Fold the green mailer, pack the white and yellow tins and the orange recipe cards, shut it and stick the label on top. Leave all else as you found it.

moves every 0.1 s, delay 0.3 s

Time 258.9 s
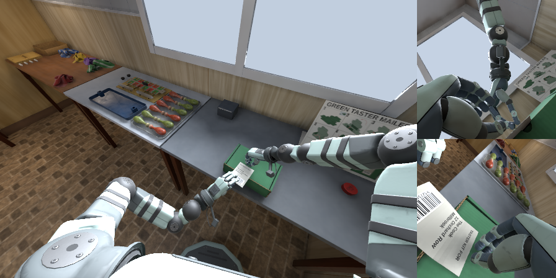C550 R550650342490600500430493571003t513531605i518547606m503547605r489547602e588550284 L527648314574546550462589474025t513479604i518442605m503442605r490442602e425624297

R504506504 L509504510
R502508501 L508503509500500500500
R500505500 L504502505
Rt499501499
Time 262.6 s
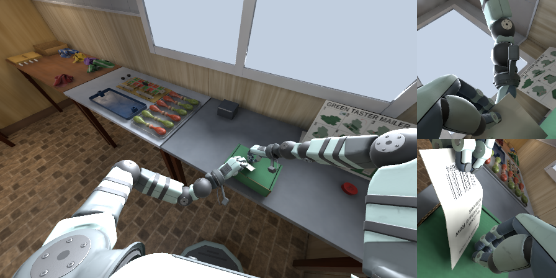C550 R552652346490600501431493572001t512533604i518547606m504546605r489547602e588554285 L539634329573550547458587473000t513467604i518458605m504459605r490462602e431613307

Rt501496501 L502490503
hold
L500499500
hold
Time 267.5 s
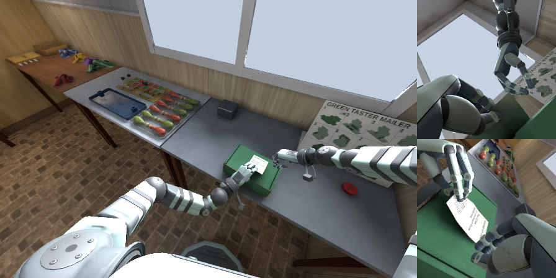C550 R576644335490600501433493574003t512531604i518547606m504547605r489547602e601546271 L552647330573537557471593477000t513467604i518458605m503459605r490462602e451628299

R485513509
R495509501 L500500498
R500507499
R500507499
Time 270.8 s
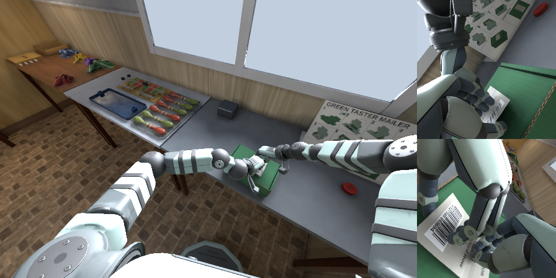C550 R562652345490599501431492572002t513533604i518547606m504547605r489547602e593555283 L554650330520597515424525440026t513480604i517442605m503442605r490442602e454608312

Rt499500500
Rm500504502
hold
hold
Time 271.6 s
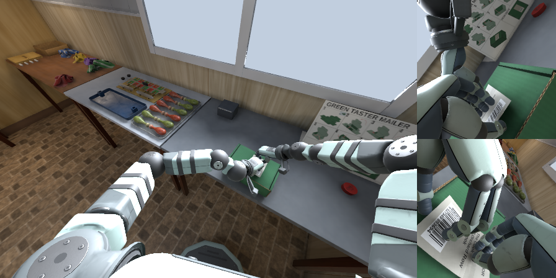C550 R562652345490599501431492572002t513532604i518547606m503546605r489547602e593555283 L553650329520597515424525440025t513479604i517442605m503442605r490442602e453608312

Rm500504502
Rt499497500
L499500499
L498500497500501500500
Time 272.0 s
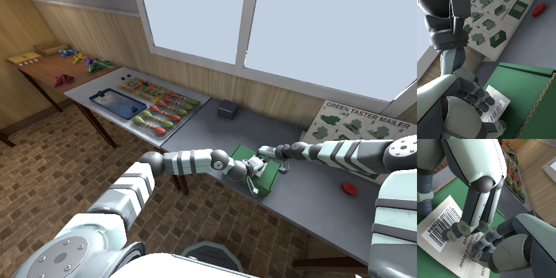C549 R562652345490599501431492572001t513533605i518547606m503547605r489547602e593555283 L553650329520597515424525440025t513479604i517442605m503442605r490442602e453608312

L497499496
Rm499505503 L496498496
Rt498497501 L496497495
L495497495
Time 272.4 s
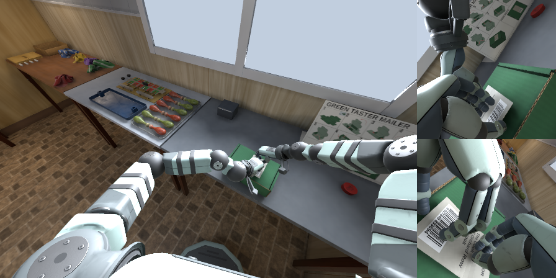C550 R562652345490599501431492572002t513532604i518547606m504546605r489547602e593555282 L553650328520597515423525441025t513479604i517442605m503442605r490442602e453608312

L496497496
hold
Rt499497501m500506503
hold
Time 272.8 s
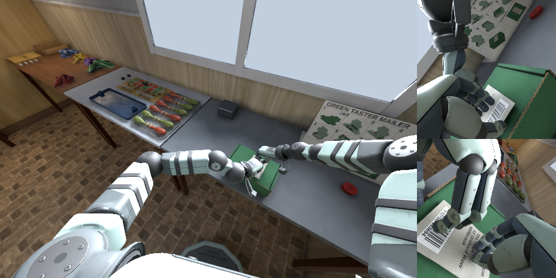C550 R562652345490599501431492572002t512532604i518547606m503546605r489547602e593555283 L551649327520597515423525441025t513479604i517442605m503442605r490442602e452608312

hold
L488486499
R501505497t499496501 L475473498501499499500e482494503
R501500496 L465473496503497497500e471497500
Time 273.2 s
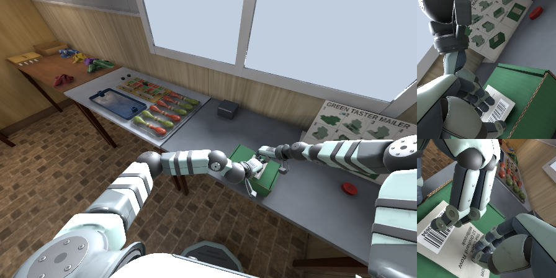C550 R562652345490599501431492572002t513532604i518547606m503546605r489547602e593555283 L551649326520597515423525441025t513479604i517442605m503442605r490442602e451608312

R500494494m500506503 L461480492504496495500e463499497
R495493483499502500500 L459482490505496494500e459498493
R492496472500504500500t500502500m500499500 L459483488505496494500e458498490
R493500477m500496498 L459482488505496494500e457496487
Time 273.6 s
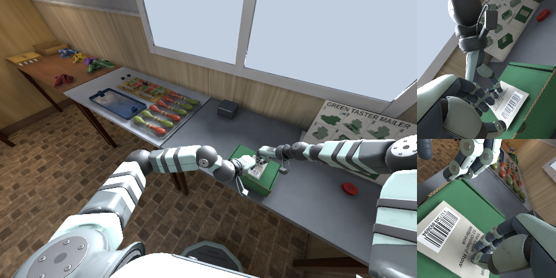C550 R562652344490600500431493572006t512530605i518547606m503549607r489547602e593554282 L540639325523596519426529439025t513479604i517442605m503442605r490442602e444607312

R496505489t501503499m500495497 L463484489505496495500e460497486
R499508496m500497498 L477490494503497497500e474499489
R500508499 Le491500496
R501505500
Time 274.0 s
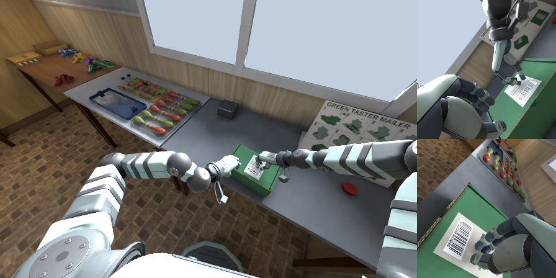C550 R560651336490599501433493574005t512531605i518547606m503549607r489547602e594549279 L523632321530591528433541438025t513479604i517442605m503442605r490442602e425606309

R500505499
R497504502 L500500500
R493504504t499500500
R490504506t499501500
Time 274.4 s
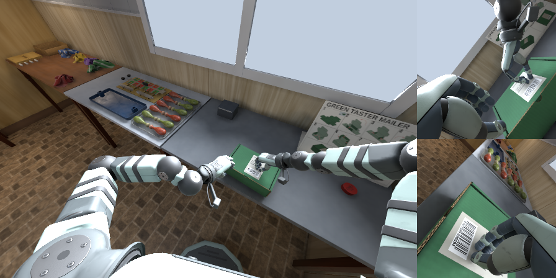C549 R559653336490599501433492574003t513531604i518547606m503547605r489547602e594551280 L519630320531590530435543437025t513479604i517442605m503442605r490442602e419605307

R490503506
R492498504t500503500
R493493500t500504499
R488492489500502500500t500502500
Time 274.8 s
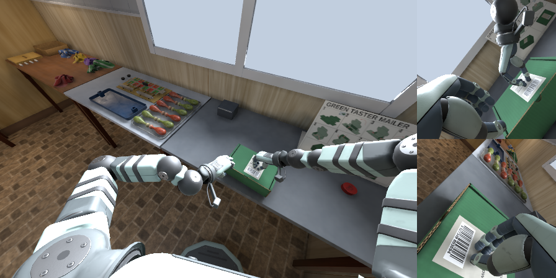C549 R557652338490600501433493574005t512529605i518547606m503547605r489547602e593551281 L519630320531590530435543437025t513479604i517442605m503442605r490442602e419605307

R482495479501504500500
R486501482
R493505491
R498508498
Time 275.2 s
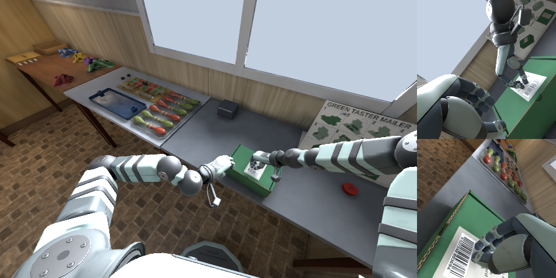C550 R551650334490600501435493576002t512532605i518547606m503547605r489547602e591547280 L519630320531590529435543437025t513479604i517442605m503442605r490442602e419605306

R500508500
hold
Rt500500499
R503503496
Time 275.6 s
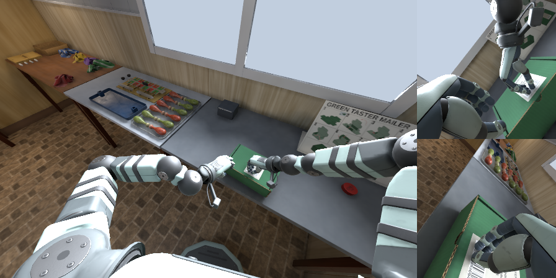C550 R549653332490599501436492576003t513532605i518547606m503547605r489547602e590548281 L519630320531590529435543437025t513479604i517442605m503442605r490442602e419605306

R507503494
R510502491t500499500
R511501490
R509494493
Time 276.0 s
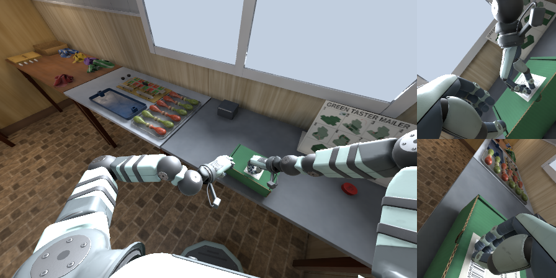C550 R550653332490599502436492576002t513532604i518547606m503547605r489547602e591549281 L519630320531590529435543437025t513479604i517442605m503442605r490442602e419605306

R509486495
R519479494e511486483
R530476490e517485476
R537478488e518486474
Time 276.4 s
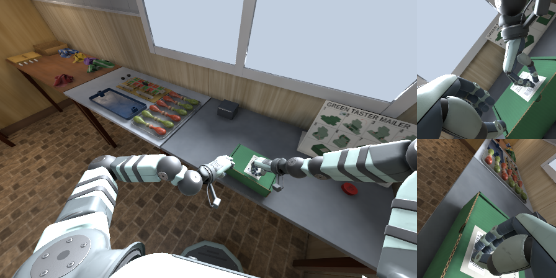C550 R554650329490599501436492576003t513532604i518547606m503547605r489547602e594546277 L519630320531590529435543437025t513479604i517442605m503442605r490442602e419605306

R536481489e515490477
R522489494e509495486
R507496498
hold
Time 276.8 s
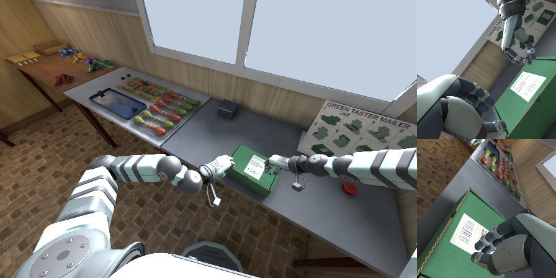C550 R567642325490599502436492576003t513532604i518547606m503547605r489547602e599540269 L519630320531590530435543437025t513479604i517442605m503442605r490442602e419605306

hold
hold
hold
L500499498
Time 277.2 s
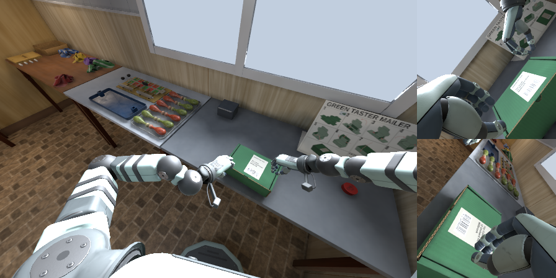C550 R571640325490600501436493576003t513532604i518547606m503547605r489547602e602539265 L519630320531590529435543437025t513479604i517442605m503442605r490442602e419605306

L500499498
hold
hold
R510491491t500498501i500502500m500502500r500502500 Lt500503500i500497500m501497500r500497500
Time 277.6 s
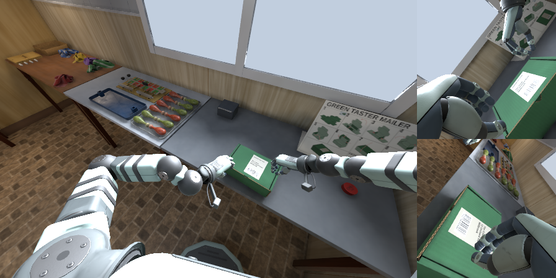C550 R571640325490600501436493576003t513532604i518547606m503547605r489547602e602539265 L519630320531590529435543437025t513479604i517442605m503442605r490442602e419605306

R520482482t500494501i500506500m500505500r500506500 Lt500506500i500494500m501494500r500494500
R524479478500500500500t500491500i500509500m500509500r500509500 Lt500509500i500491500m500491500r500491500
R524479478t500489500i500511500m500511500r500509500 Lt500511500i500489500m500489500r500489500
R524479479t500488500i500511500m500511500r500510500 L499499499t500509500i500491500
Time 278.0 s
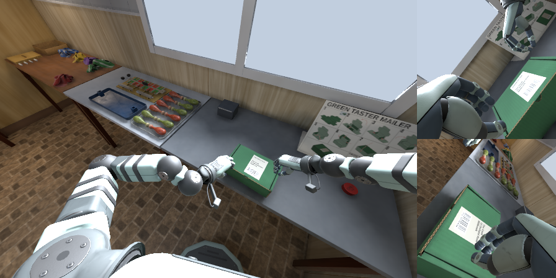C550 R574637322490600501436493576005t513531605i518548606m503548605r489548602e603538262 L519630319531590529435543437027t513481604i517441605m503441605r490440602e419605306

R524480480t500488500i500512500m500511500r500511500 Lm500495500
R524480480t500488500i500512500m500511500r500512500
R522481481t500490500i500510500m500510500r500511500
R513488488 Lr500499500
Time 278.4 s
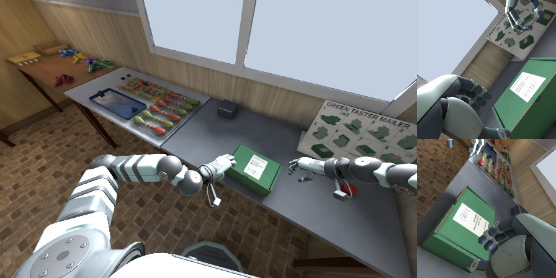C550 R585628313490600502436493576029t513519605i518560606m503560605r489560602e606531250 L519630320531590529435543437050t512492604i517429605m503429605r490429603e419605307

hold
hold
R499499500
R499499499
